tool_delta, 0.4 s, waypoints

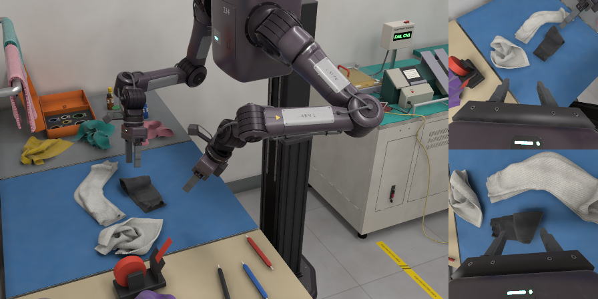R -308 863 1409, -4 94 -35, -50 28 82, 71. L -92 767 1148, -53 82 20, 35 0 94, 59. Base. Camera 1744, 0 50 86, 100 1 0

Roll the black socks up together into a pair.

R499511497517500505504 L501501500 B500500500
